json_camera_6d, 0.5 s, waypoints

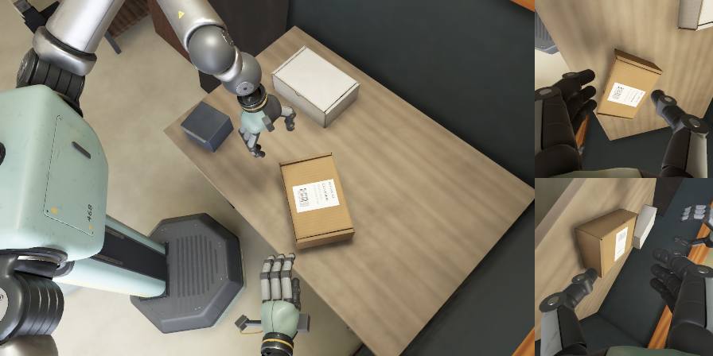R 47 211 755, 17 -65 74, -38 -73 -56, 71, tips 0 -45 145, 23 44 146, 0 44 147, -23 44 146. L 14 -102 831, 27 38 89, 86 -51 -4, 74, tips 0 47 145, 23 -45 147, 0 -45 147, -23 -46 147. Base. Camera 967, -11 -40 -91
{"right": {"position": [0.047, 0.211, 0.755], "rotation": [-0.908, 0.183, 0.376, -0.380, -0.735, -0.561], "gripper": 0.071, "thumb": [0.000, -0.045, 0.145], "index": [0.023, 0.044, 0.146], "middle": [0.000, 0.044, 0.147], "ring": [-0.023, 0.044, 0.146]}, "left": {"position": [0.014, -0.102, 0.831], "rotation": [-0.440, -0.771, 0.461, 0.856, -0.515, -0.042], "gripper": 0.074, "thumb": [0.000, 0.047, 0.145], "index": [0.023, -0.045, 0.147], "middle": [0.000, -0.045, 0.147], "ring": [-0.023, -0.046, 0.147]}, "base": [0.000, 0.000, 0.000]}

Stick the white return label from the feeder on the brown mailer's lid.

{"right": {"position": [0.047, 0.211, 0.755], "rotation": [-0.909, 0.182, 0.376, -0.380, -0.735, -0.561], "gripper": 0.074, "thumb": [0.000, -0.047, 0.145], "index": [0.023, 0.046, 0.146], "middle": [0.000, 0.045, 0.147], "ring": [-0.023, 0.045, 0.146]}, "left": {"position": [-0.003, -0.123, 0.825], "rotation": [-0.488, -0.744, 0.457, 0.839, -0.545, 0.008], "gripper": 0.075, "thumb": [0.000, 0.047, 0.145], "index": [0.023, -0.045, 0.147], "middle": [0.000, -0.046, 0.147], "ring": [-0.023, -0.045, 0.147]}, "base": [0.000, 0.000, 0.000]}
